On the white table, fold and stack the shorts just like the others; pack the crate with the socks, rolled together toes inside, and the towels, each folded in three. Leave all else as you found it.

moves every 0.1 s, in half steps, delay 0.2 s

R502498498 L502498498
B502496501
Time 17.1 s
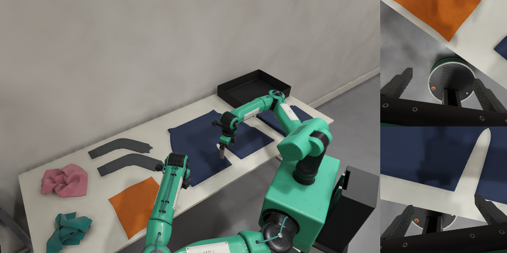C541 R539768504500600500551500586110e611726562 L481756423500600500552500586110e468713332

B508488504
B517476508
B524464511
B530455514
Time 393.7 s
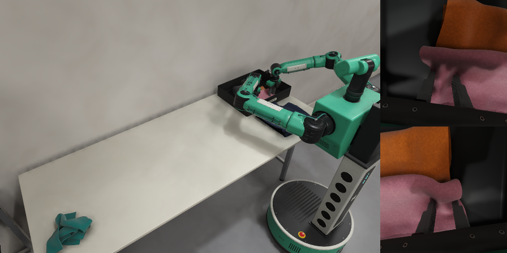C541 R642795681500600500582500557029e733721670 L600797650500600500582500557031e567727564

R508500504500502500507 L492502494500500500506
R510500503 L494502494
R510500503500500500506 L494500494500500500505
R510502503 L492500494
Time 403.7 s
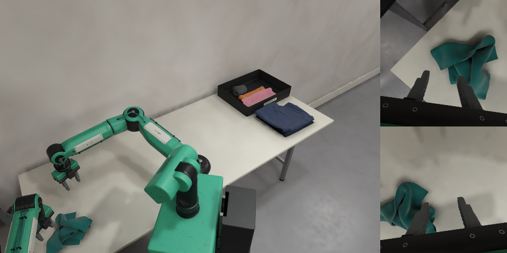C541 R348763444500600501557499582051e425705498 L342765384490599504533500594051e380711295

R501506492500538500497 L512508495503514508500
R499506492500536500500 L510508495503512508500
R499506492500536500500 L510508495501512508497
R501506492500538500500 L510506497501514510500
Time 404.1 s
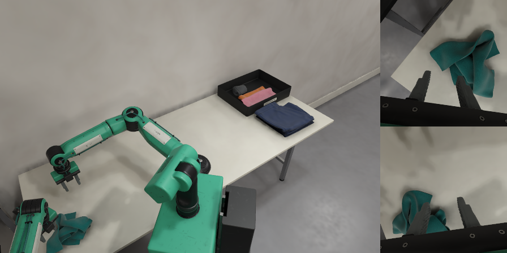C541 R347764442500600500579499561048e424704497 L345767383483598508544500590047e381712290

R501506492500538502500 L510506499503514510500
R501508492500538502500 L508506499503514508500
R499508490500538500497 L506508498503514508497
R499508490500538500500 L506508498501514510500
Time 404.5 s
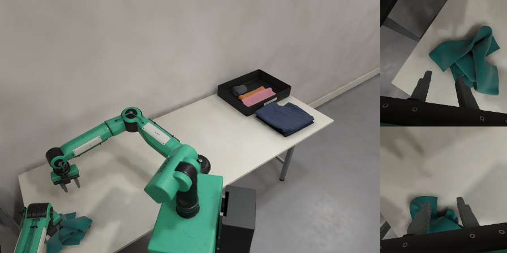C541 R347766441500600500593500537048e423704496 L346769382478597511552502585044e382714286

R499508492500536500500 L506508498501514510500
R501510492500536500500e491500487 L506506500503514508500
R499510492500538500500e491496485 L504508502503514508500e503504492
R499508490500538500500 L502508502501510508500
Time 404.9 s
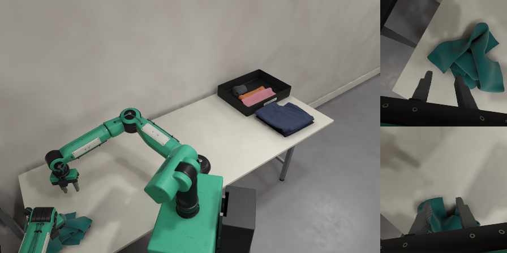C541 R346768439500600500599500514045e422704495 L347771382473595515560504580041e382715284

R499508490500536500497 L502508502500508506497
R499510490500536500500 L504508502500506504497
R499510490502536500500 L504508500500506506500
R499510488502538500500 L504508500500506506500
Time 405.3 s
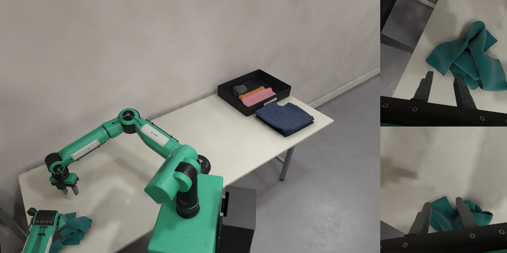C541 R346771437500600500599500487045e421704493 L347773383470594518565507576038e383715282

R497512486500538500496 L504508500498506506500
R497514486500536500500 L502508502498506504500
R497514488500536500500 L502508502500508504500
R497514486500536500500 L502508502500508506500
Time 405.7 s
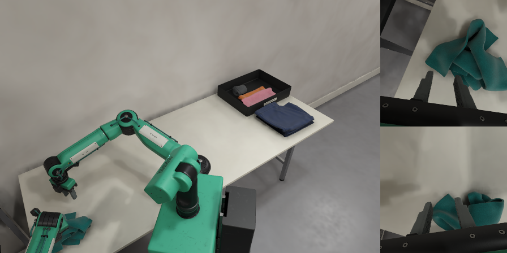C541 R344774434501600500590500457041e419704490 L347775383467593518568510572038e382716282

R497514484500536500500 L504508500500506506500
R499514484500536500500 L504508502500506506500
R497516486500538502497 L502508502500506504500
R497516484500538502500e487500479 L502508502498506504500
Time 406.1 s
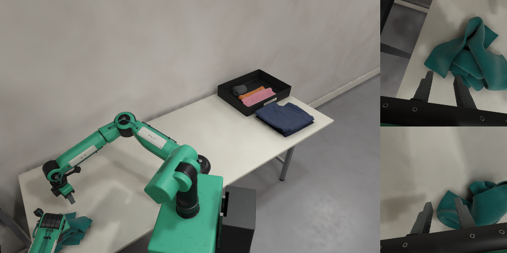C541 R343777432501600500578499438041e417705488 L348777383465592520571512569038e383717282

R495516484500536500500 L502508500498506506500
R495514482502536500500 L504510500500508506500
R497518482500536500500 L502510500500506504500
R497518482500536500500 L502510502500506504500
